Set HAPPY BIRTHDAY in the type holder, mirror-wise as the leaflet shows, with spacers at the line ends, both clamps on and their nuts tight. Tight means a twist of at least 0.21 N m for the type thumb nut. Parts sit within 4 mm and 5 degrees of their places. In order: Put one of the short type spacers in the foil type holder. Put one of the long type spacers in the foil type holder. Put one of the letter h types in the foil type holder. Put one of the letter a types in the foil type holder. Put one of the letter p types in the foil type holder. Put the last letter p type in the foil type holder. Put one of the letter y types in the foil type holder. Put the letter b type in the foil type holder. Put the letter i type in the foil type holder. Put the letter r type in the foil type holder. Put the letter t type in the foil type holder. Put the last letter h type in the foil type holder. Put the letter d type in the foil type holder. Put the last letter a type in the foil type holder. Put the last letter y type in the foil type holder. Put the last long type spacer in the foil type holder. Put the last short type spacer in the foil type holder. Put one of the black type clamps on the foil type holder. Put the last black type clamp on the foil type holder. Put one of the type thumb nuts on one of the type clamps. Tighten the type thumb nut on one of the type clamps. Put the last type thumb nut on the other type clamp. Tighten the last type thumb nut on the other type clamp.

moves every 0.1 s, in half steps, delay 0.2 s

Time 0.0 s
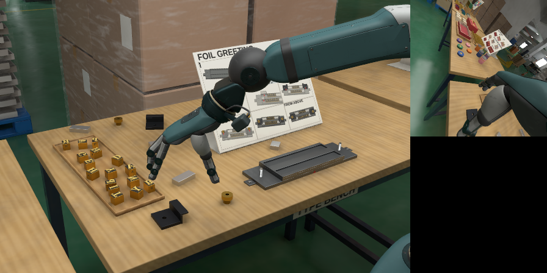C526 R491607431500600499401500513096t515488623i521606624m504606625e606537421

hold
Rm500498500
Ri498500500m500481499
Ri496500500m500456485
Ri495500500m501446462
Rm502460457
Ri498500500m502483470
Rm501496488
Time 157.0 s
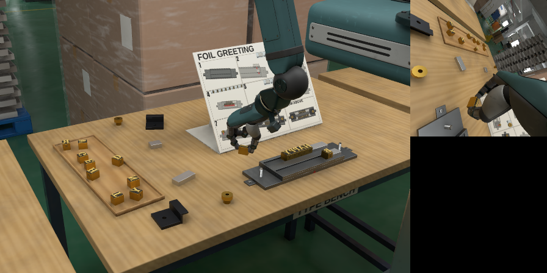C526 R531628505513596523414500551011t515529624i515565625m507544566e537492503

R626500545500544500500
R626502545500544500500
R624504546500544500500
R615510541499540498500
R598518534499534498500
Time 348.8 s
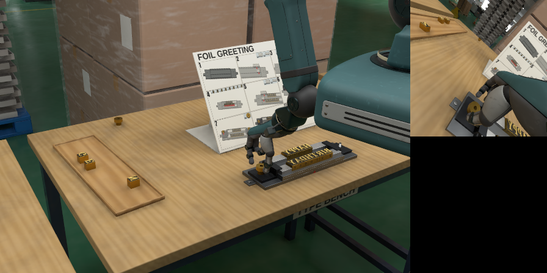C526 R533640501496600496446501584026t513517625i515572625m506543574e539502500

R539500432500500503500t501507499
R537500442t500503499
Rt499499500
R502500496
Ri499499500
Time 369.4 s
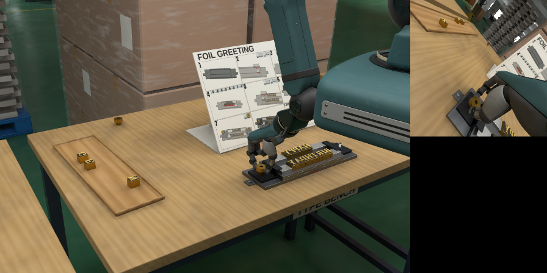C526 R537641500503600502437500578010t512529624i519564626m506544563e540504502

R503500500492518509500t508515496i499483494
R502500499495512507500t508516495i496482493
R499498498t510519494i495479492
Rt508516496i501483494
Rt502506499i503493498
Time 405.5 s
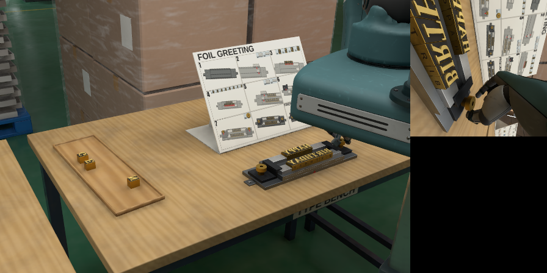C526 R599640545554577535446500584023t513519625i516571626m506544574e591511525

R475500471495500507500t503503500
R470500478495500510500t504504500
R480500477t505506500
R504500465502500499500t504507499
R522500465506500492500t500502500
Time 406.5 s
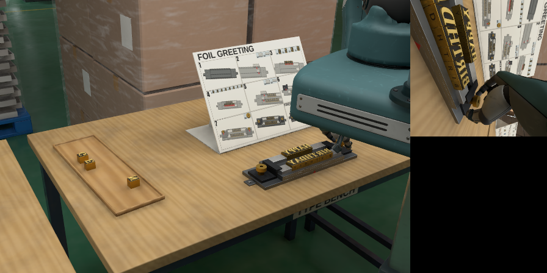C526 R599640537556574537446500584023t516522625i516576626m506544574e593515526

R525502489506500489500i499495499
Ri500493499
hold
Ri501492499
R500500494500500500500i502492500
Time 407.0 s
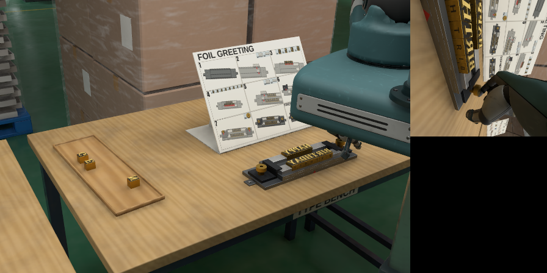C526 R605640536561568540446500584023t516522624i514576625m506544574e597519525

Ri502491500
R499502496
Ri502491499
R491502505497500503500
R470500542489498515500i502492499
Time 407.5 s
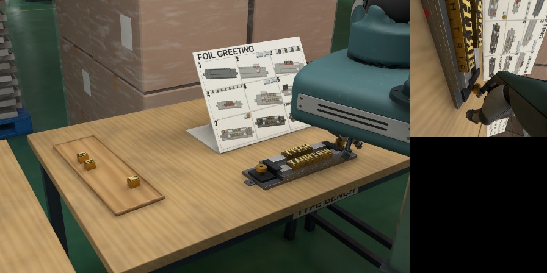C526 R605640536561568540446499584022t516522624i514573626m506543574e597519525

R453498567484498522500
R464496544489500515500i501499500
R483498499495500507500i499504501
R485498473497500505500i499506501
R477498470495500507500
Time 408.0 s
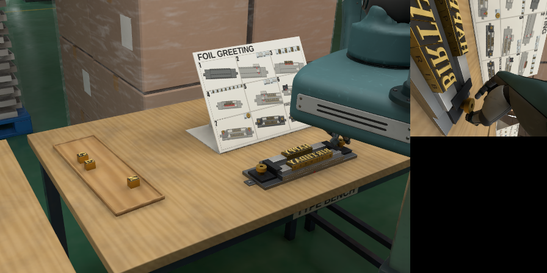C526 R598640544553577534446500584022t513518625i516567625m506544574e591511525

R470498478495500507500t503504500
R475498480495500507500t503506499
R497500469500500500500t503507499
R517502462505500493500t501503499
R527502479508500491500t500499500
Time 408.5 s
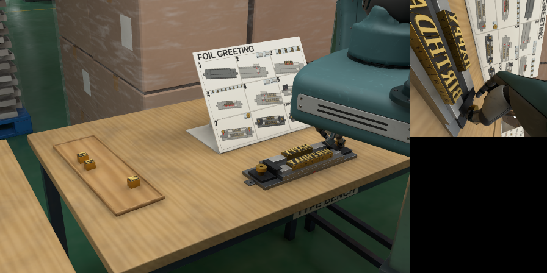C526 R593640537550580532446500584020t516523624i515572626m506544574e588511526

R528502505506500489500
R530502516506500489500t499498501
R536502514508500488500
R537502500509500487500i499496499
R526502499
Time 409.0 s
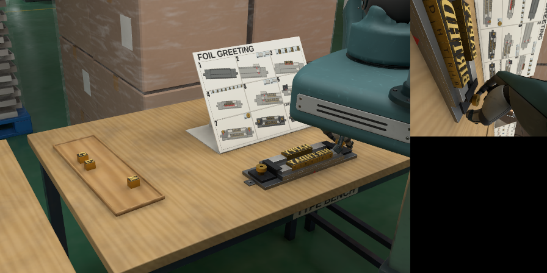C526 R600640537557573537445500584024t515521625i515576626m506544574e594516526

R489498536495500507500i500494499
R463496567487500519500i501494499
R467496544i501498500
R485498497495500507500i500501500
R486498472497500505500t502503499
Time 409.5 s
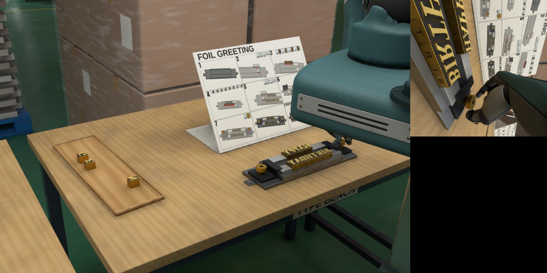C526 R598640545554577535446500584023t513519625i515571625m506544574e591511525

R478498469495500507500t504503499
R471500475495500510500
R475500480t505506499
R497500469500500500500
R517500462505500493500t501502500
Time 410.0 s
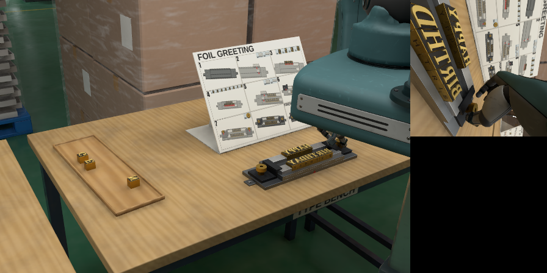C526 R593640539549581532446500584022t516520624i515572625m506544574e588510526

R527502479506500489500t499499500
R528502505506500489500t499498501
R530502516506500489500
R536502514508502488500
R537502500509500487500i500496500
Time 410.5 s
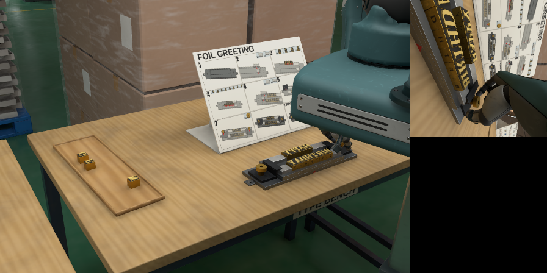C526 R598640536555575536445500584023t516521624i515575625m506544574e592515526

R524502498i500495500
R489500536495500507500i500494500
R463496567487500519500i501493500
R467494544490500516500i500497500
R485498497i500501500
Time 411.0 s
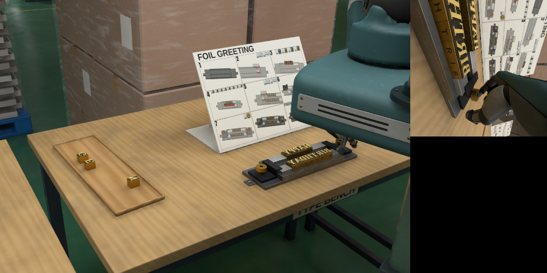C526 R600640544555575536446500584021t515521625i515571626m506544574e592513525

R486500472498500504500
R478500469495500507500t504503500
R471498475494500508500
R475498480495500507500t505506499
R497500469500500500500
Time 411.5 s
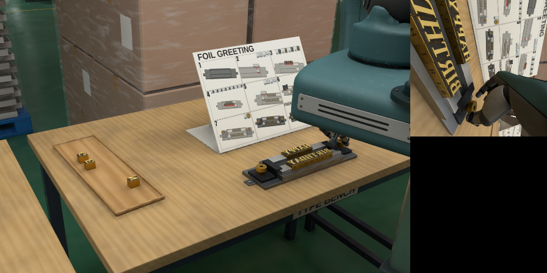C526 R594640540550580533446500584025t514517625i515572626m506544574e589511526

R517502462505500493500t501503499
R527502479508500491500t499499500
R528502505506500489500
R532502515506500489500
R536502514508500488500t499499500
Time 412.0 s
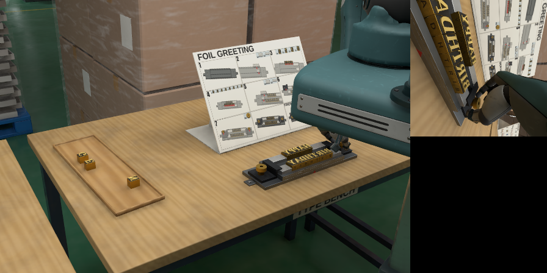C526 R597640535554577535446500584021t516522624i515574626m506544574e591514526

R535502501509500487500i500496499
R523502499i500495499
R490500535495500507500i500494499
R464496565487500519500i500493499
R469494543i500498500
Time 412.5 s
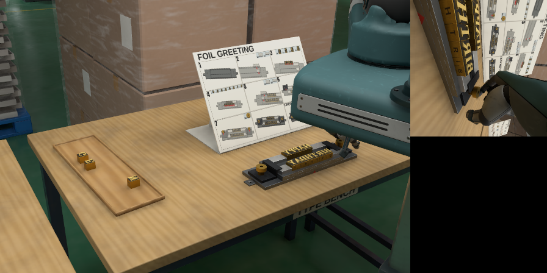C526 R602640539558572538446500584022t515521624i515573625m506544574e595516526

R483498499495500507500i500501500
R485500473497500505500
R478498469495500507500t504502500
R471498475494500508500
R477498483495500507500t505505500
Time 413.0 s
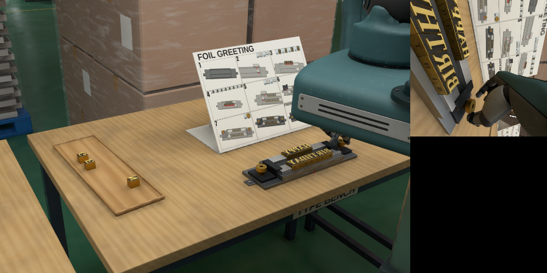C526 R596640541552579533446500584025t512518624i515572625m506544574e590511525

R504500489502500499500t504506500
R528502492508500491500t501503500
R526502496506500492500t499500500
hold
hold
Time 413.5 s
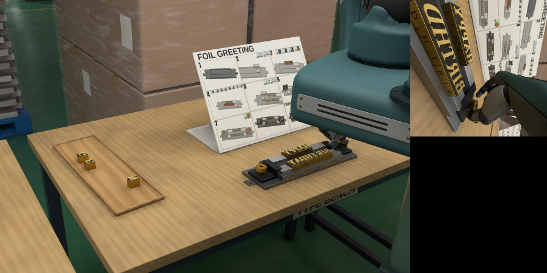C526 R597640539553577535446500584020t517523624i515572625m506544574e591513526

Rt499499500
R502500499
hold
hold
Ri500501501
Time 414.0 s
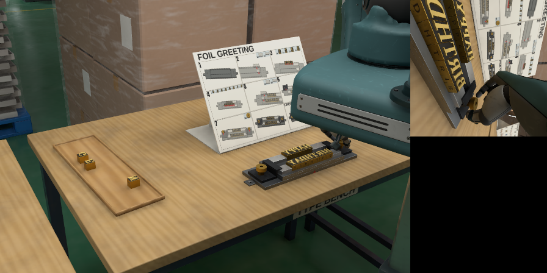C526 R597640538553577535446500584021t515521624i515572625m506544574e591513526

R501502502495506507500
R503502503493512514500
R504502505490516516500
R504502505492514515500t500505500i500493500
R503500503495510510500
Rt500505500
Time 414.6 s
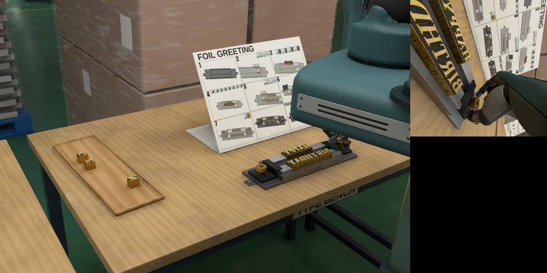C526 R598641539548584525454500589020t515522624i515572626m506544574e592509525

Ri500495499
R499500498498502501500t500506499i501491498m500500498
R500500500495506507500t500501500i500499500m499500500
R503498500493514514500m500500501
R504498502491526523500m500500501
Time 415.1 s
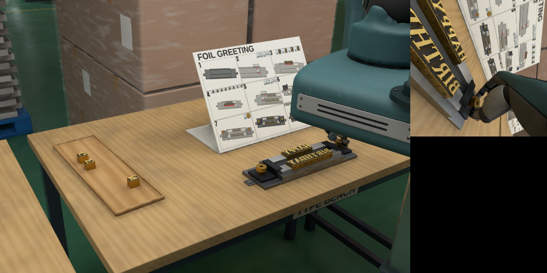C526 R598641539546586522457500590012t515528624i515566626m506544573e592508524

R505498503489538533500i500499499
R507498505489546539500i500498499
R508496503493550541500i500497499
R507498502497552539500t500501500
R508498501500554540500
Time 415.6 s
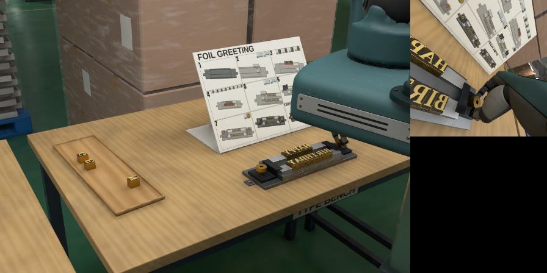C526 R598641539523597503489500599014t515527625i515567625m506544574e595501522

R507498499503554537500
R507500499507554536500
R507502496512554535500i499497500
R507502496514554535500
R506502495519552534500i500497499
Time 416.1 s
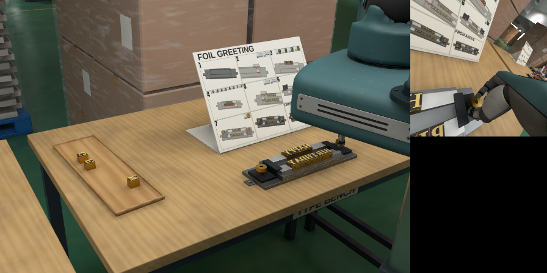C526 R598641539490599504538500593013t515527625i515566625m506543574e600502521

R506502492522546531500
R505502493518534524500t501502500
R503502495513522515500t502496500i500504500
R502500496507512508500t503493500i500506500
Rt504491500i500506500
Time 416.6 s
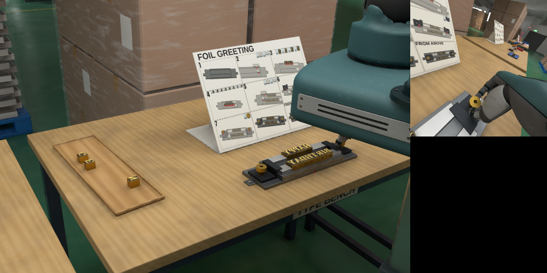C526 R599641539471592526568500574013t513527624i515567625m506544574e602508522

Rt504490500
Rt504489500
Rt504489500
Rt504488501
Rt504487502
R497502497500496497500t504487502
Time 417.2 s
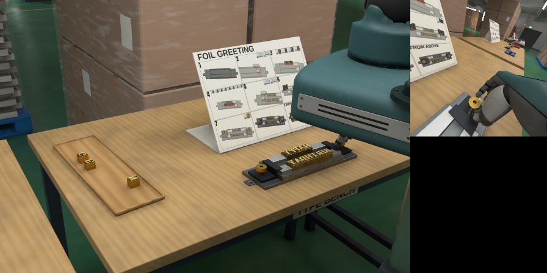C526 R599641539471591528569500572018t514525622i515573625m506544574e603508522

R496500498498486489500t505486502
R493500498493472477500t505485502
R492500499489450459500
R489502499486432444500t503484502
R487502498486422435500t502483502
R486504496485420434500t500484501
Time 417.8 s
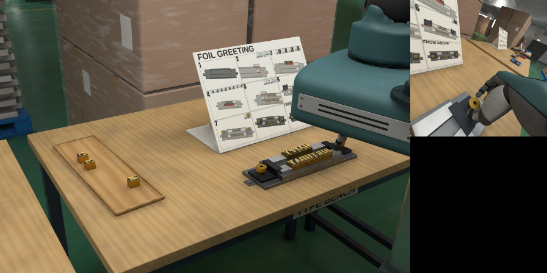C526 R599640540485597518548492587019t518524623i515573625m506544574e600506522

R486504493486420432500t500486501
R486504493489424435500
R490502495492438448500t501495500
R494502500494458466500t499500499i500496500
R497500500497478481500t498502499
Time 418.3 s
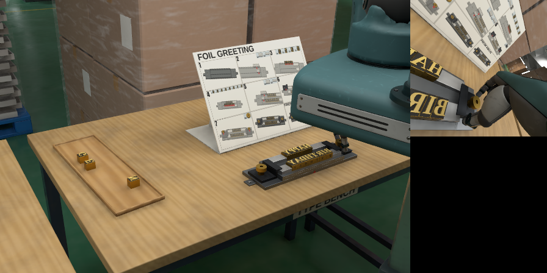C526 R598641539532594513477495597035t517508625i515573625m506544574e594505524

Rt498504499i500496500
Rt499506500i500496500
Rt499506500i500496500
Rt500506500i500496500
Rt500506500i500501500
